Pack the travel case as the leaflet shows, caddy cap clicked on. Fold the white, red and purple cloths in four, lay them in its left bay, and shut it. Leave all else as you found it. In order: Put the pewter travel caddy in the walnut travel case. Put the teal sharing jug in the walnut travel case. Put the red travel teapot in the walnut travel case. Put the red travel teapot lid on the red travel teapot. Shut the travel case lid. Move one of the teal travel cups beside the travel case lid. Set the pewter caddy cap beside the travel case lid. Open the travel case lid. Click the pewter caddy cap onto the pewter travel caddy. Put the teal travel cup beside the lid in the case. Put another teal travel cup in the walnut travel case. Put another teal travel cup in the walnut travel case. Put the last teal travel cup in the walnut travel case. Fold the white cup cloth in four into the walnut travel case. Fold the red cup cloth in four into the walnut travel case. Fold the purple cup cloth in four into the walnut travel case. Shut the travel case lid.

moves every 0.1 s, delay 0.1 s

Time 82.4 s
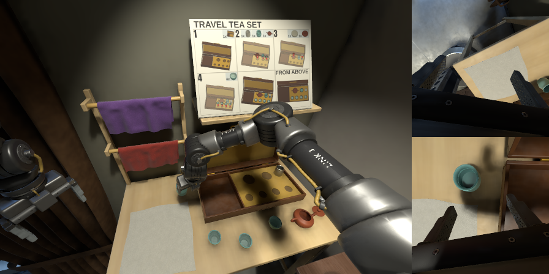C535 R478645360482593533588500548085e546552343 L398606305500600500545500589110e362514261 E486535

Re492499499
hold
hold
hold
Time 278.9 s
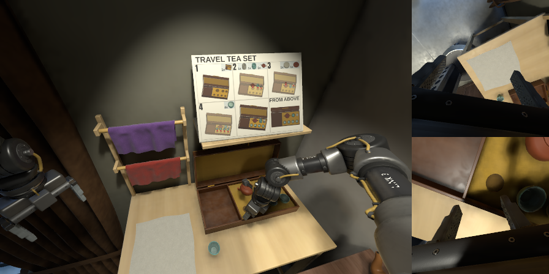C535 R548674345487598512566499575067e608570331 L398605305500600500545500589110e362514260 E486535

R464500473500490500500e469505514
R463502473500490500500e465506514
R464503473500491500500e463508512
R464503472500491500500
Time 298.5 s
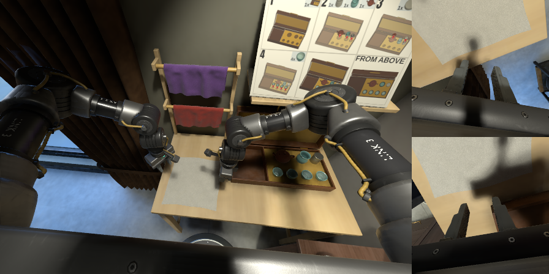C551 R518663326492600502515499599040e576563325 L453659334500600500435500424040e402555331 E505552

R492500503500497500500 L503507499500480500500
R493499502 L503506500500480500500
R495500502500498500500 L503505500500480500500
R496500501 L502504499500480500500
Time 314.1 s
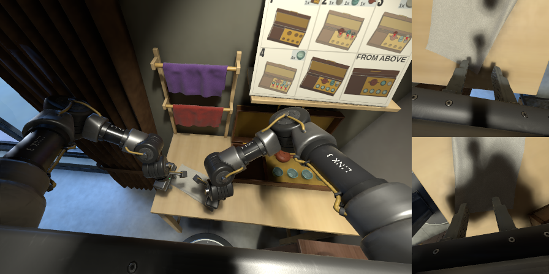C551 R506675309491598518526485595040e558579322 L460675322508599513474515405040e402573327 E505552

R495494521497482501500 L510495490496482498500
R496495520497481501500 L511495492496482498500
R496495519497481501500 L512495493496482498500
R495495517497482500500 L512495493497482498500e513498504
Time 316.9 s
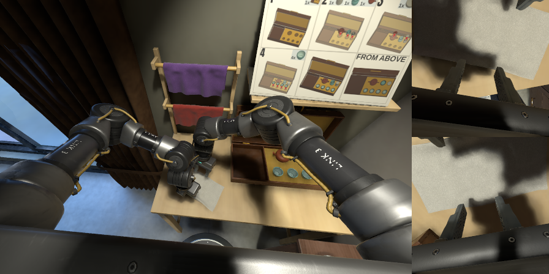C551 R494676335493599489413500550050e545570323 L481676313506599511587500450050e426582330 E505552

R500517501e496517494 L500517502500500500500
R500513500 L500513500
R501513499 L500512499
R500509500 L500509500
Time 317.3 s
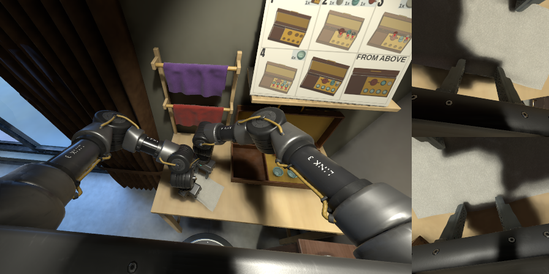C551 R494683336493599489413500550050e542578320 L482684314506599511587500450050e426587328 E505552

R500507500 L500507500
R499505500 L500505500
R500504500 L500504499e501500500
R500502500
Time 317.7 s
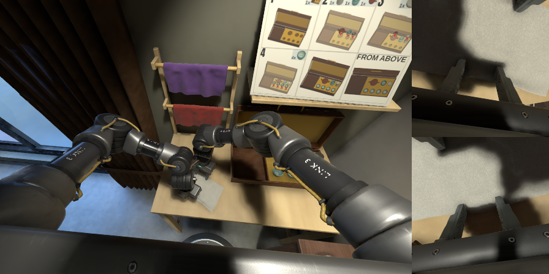C551 R494686336493599489413500550050e541580319 L482686314506599511587500450050e426590327 E505552

L500502500
hold
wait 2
R500499500 L500499500
R500496499 L500496499
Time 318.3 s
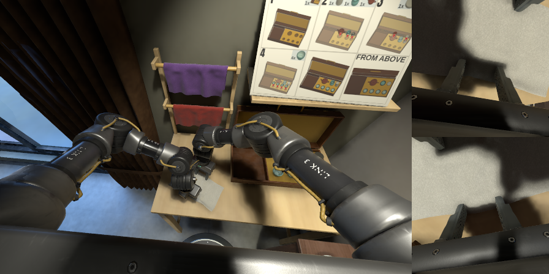C551 R494687336494599489413500550050e541580319 L482687314506599511587500450050e426589328 E505552

R498496496 L499496498
R497498494 L498498496
R497501495 L498501497
R498502498 L499503498
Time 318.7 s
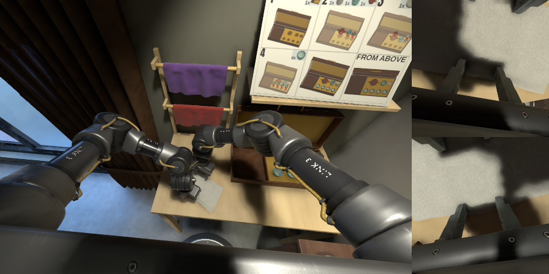C551 R493686335493599489413500550050e542580319 L481685313506599511587500450050e426589327 E505552

R500504500 L500504500
R500504500 L500503500
L500502500
hold
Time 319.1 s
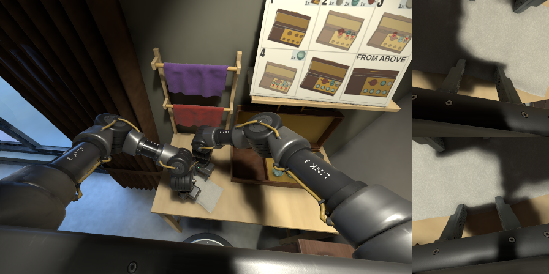C551 R493687335493599489413500550050e541581319 L481687313506599511587500450050e426590327 E505552

hold
R500502500500500500497 L500502501500500500497
hold
hold
R500502499500500500497 L500502500500500500497
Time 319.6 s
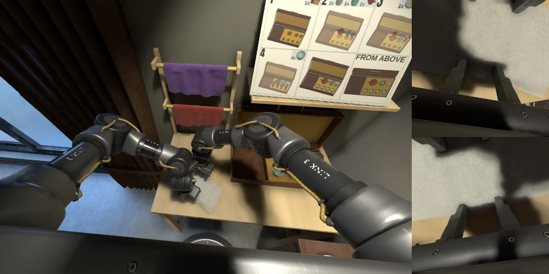C551 R493687335494599490413500550047e541581319 L481687313506599511587500450047e426590327 E505552

hold
R500502500500500500497 L500502500500500500497
hold
R501502500500500500497 L500502500500500500497
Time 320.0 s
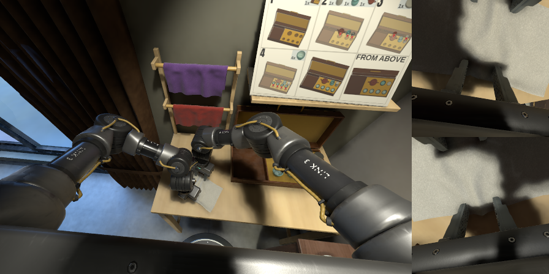C551 R493687335494599490413500550042e541581319 L481687313506599511587500450042e426590327 E505552

hold
R500502500499500500497 L500502501500500500497
hold
R500502500500500500497 L500502501500500500497
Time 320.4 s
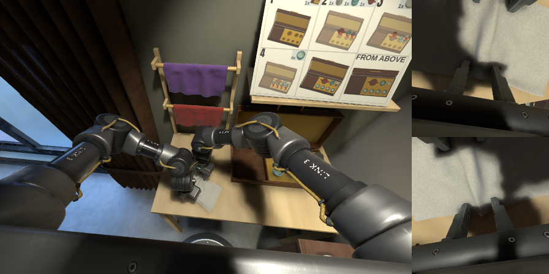C551 R493687335494599489413500550036e541581319 L481687313506599511587500450036e426590327 E505552

hold
R501502500500500500497 L500502500500500500497
hold
R501502500500500500497 L500502500500500500497
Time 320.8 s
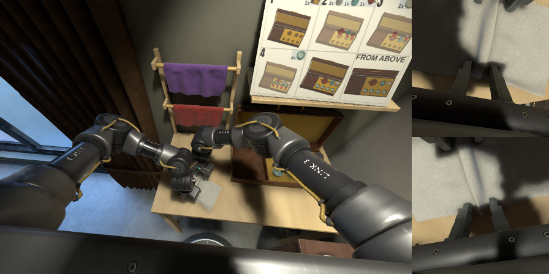C551 R493687335494599490413500550031e541581319 L481687313506599511587500450031e426590327 E505552

hold
R501502500499500500497 L500502500500500500497
hold
R500502499500500500497 L500502500500500500497
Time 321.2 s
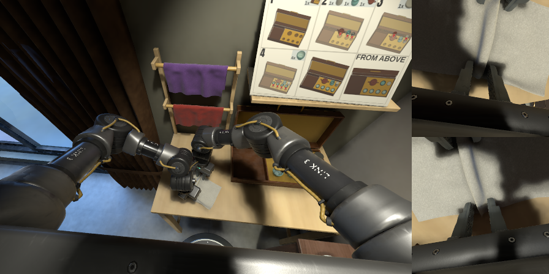C551 R493687335494599489413500550025e541581319 L481687313506599511587500450025e426590327 E505552

hold
R501502500500500500497 L500502500499500500497
hold
R501502500499500500497 L500502501500500500497
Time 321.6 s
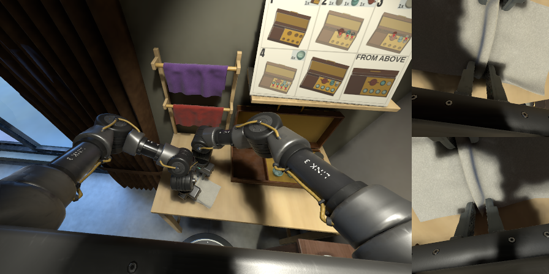C551 R493687335494599490413499550019e541581319 L481687313506599510587500450020e426590327 E505552

hold
R500502500500500500497 L500502500500500499497
hold
R501502500500500500497 L500502500500500500497
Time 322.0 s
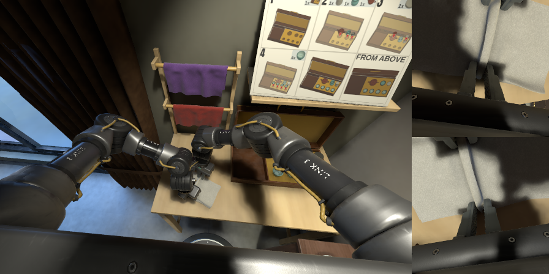C551 R493687335493599490413499550014e541581319 L481687313506599510587500450015e426590327 E505552

hold
R501502499500500500497 L501502500500500500497
hold
R500502500500500500497
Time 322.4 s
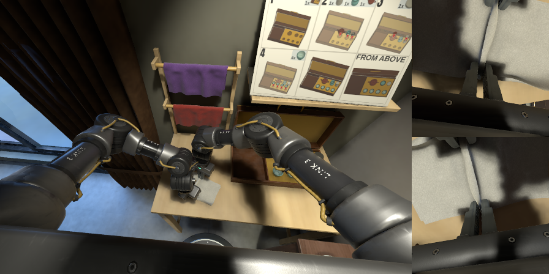C551 R493687335493599490413499550006e541581319 L481686313506599511587500450011e426590327 E505552

R500502500
L500502500
hold
hold
R500502500499500500508
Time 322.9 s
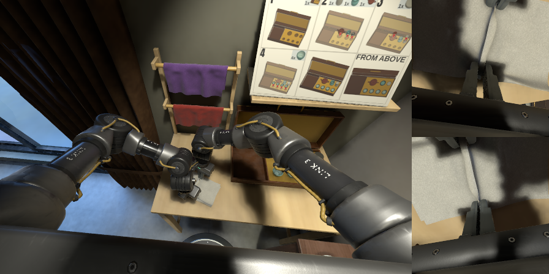C551 R493687335493599490413499550003e541581319 L481686313506599511587500450011e426590327 E505552

hold
hold
R500502500500500500506 L500502500500500500497
R500501500 L500501500
hold
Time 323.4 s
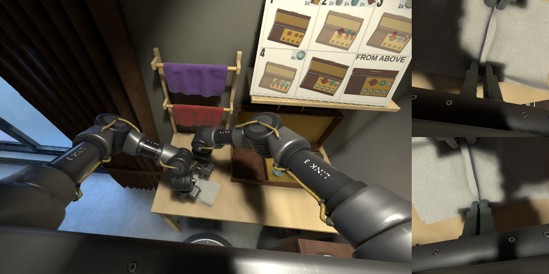C551 R493687335493599490413500550003e541581319 L481686313506599511587501450010e426590327 E505552

R501500500
L500500500
R500500500
hold
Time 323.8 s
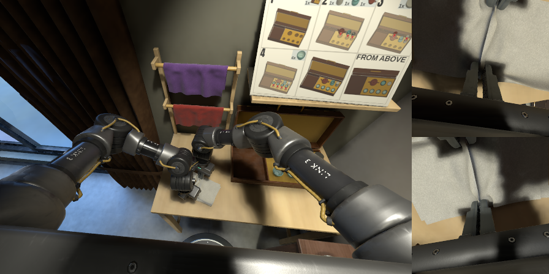C551 R493686334493599489413500550003e541581319 L481686313506599511586500450009e426590327 E505552

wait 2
R500495500 L500495500
R500490500 L500490500
R501487500 L501488500
R501488500 L500488499
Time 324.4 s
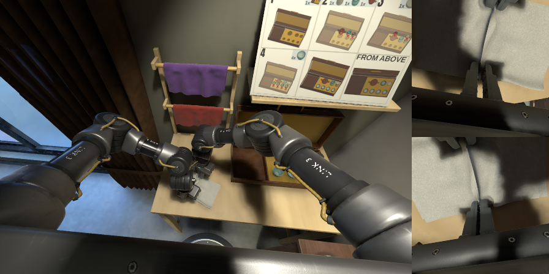C551 R493685334493599489413499550003e542579319 L481684313506599511587500450009e426589328 E505552

R501488500 L500488499
R500489500 L500488500
R500492501 L500493500
R500497500
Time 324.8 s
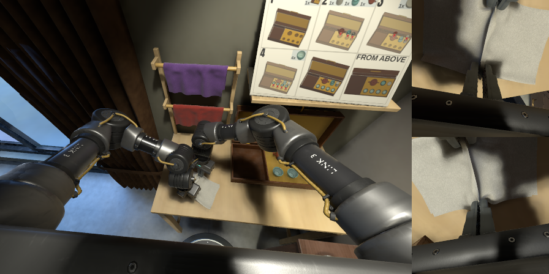C551 R493680334493599490413499550003e544576321 L481679313506599511587500450009e426586329 E505552

hold
hold
hold
R501493500500501500500 L500492500500501500500e501491504
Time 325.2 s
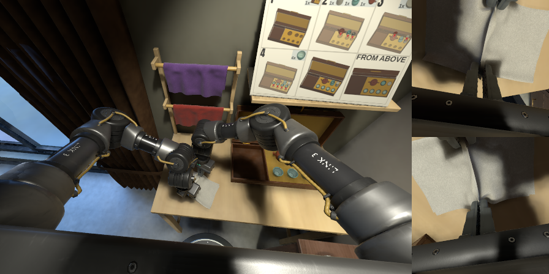C551 R493679334493599489413500550003e544575321 L481679313506599511587500450009e426585329 E505552

R502485500500502500500 L500485501500502500500
R503480501500503500500 L500480502500503500500
R503481500500503500500 L500481501499503500500
R503481500500503500500 L500481502499503500500
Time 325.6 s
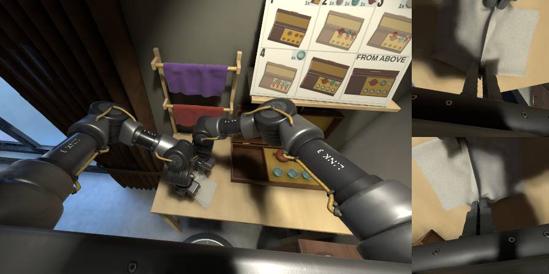C551 R494673335493599490415499552003e546572322 L481673313506599511585500447009e426581331 E505552

R502481500500503500500 L500482502500503500500
R503483500500504500500 L500484502501504501500
R504485500501505501500 L500485503501505501500
R505486501501506502500 L501486504501506501500
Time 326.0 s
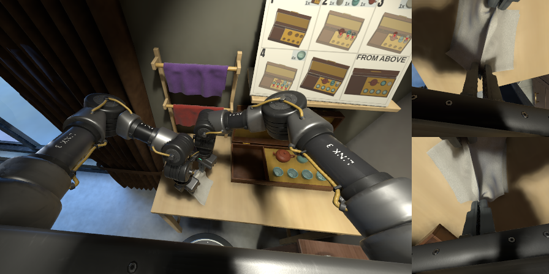C551 R495666334492599491418499557003e551567324 L481666314507599510582501443009e426575333 E505552

R505487501501506502500 L501486504502506501500
R505487501501506501500 L501486504502506502500e508483505
R505487500501506501500 L501487503502506501500e509479505
R505486500501506501500 L501486504502506501500e508477505
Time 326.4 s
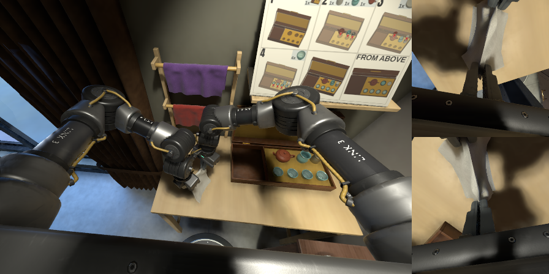C551 R497660335489599493423496564003e556565325 L481660316506599512577503436009e428570334 E505552

R505486500501506501500 L501486503501506501500e506479504
R507485501502507502500 L503485505502507502500e510481503
R510485502502508503500 L505485507503508502500e511481503
R511484503503508503500 L507484508503508502500
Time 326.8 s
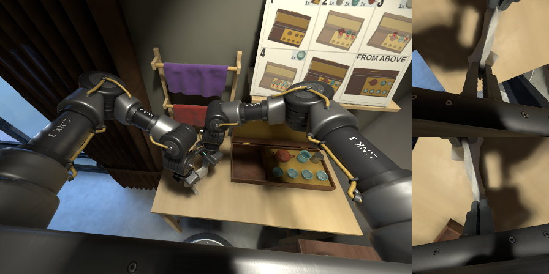C551 R500654335487599497429493570003e562561326 L482654318505599515571507429009e431561336 E505552

R511484503503508503500e520488501 L507484507503508502500e513478501
R511484503503508502500 L507483507504508502500e516473502
R510485502502508502500 L505485507504508502500e515475501
R507490501 L503490505502505502500e509485500
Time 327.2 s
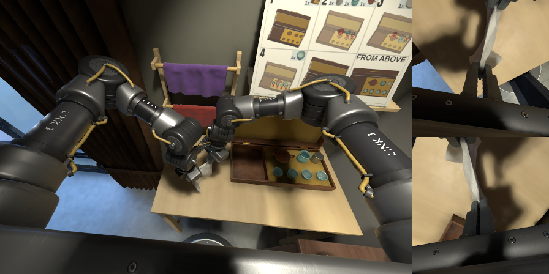C551 R504648336483598503438487578003e571557327 L485648321505598519562512422009e436552337 E505552

R503496500501502501500 L501496502501502501500
hold
R499501500500500500500
hold
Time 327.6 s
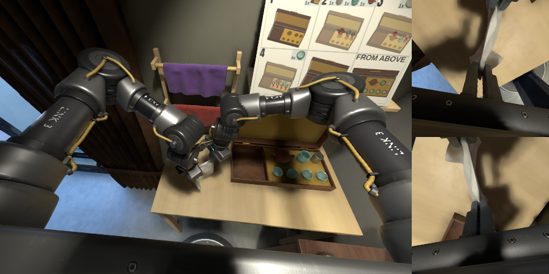C551 R505646336481598504441485579003e574556326 L485646322504598520559514420009e438548337 E505552

hold
hold
hold
hold
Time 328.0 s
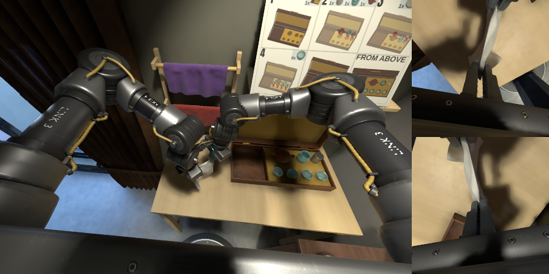C551 R505646337481598504441486579003e574556327 L485646322504598520559514420009e438548337 E505552

hold
hold
hold
hold
hold
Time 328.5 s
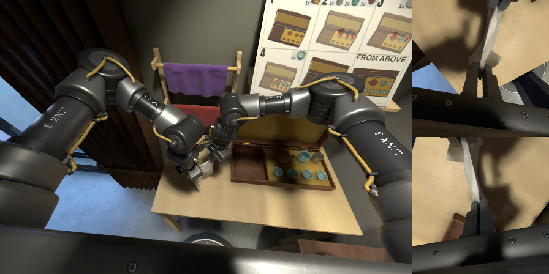C551 R505646336481598504441486579003e574556327 L485646322504598520559514420009e438548337 E505552

hold
hold
hold
R513501495500505499500 L511502499500505499500
R526502490500510499500 L523503498500510497500
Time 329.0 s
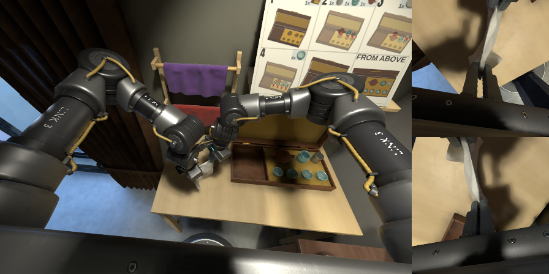C551 R505646336482598504441486580003e574556327 L486646322504598520559514420009e439548337 E505552

R534504488499513499500 L529504497500513497500
R534504488499512498500 L530503496500513497500
R533504487499512498500 L529503496500512497500
R531504487499512498500 L527504497500512496500
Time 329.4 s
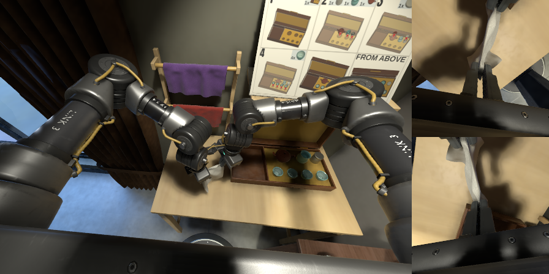C551 R518648332485599506455487589003e583557325 L497648321512598519544512411009e442551336 E505552

R530504488499512498500 L526504497501513496500
R531504488499512498500 L527503497501513496500e511504498
R532504487499512498500 L529504495500512497500e513504499
R531505487500511498500 L530505495500511497500
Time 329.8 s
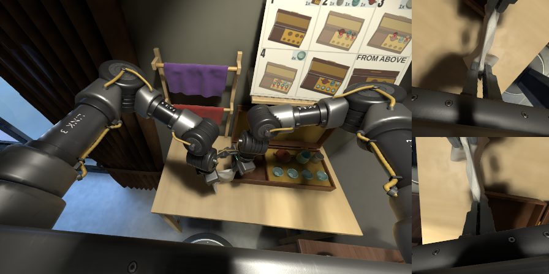C551 R531650327488599508471489595003e595559322 L508650320520597517528511405009e447555336 E505552

R531507486500511498500 L530506495500510497500
R530506487499511498500e521502490 L529505495500510497500
R530506487499510498500e519500490 L528506495499510497500
R530506486499510497500 L529506495499511497500
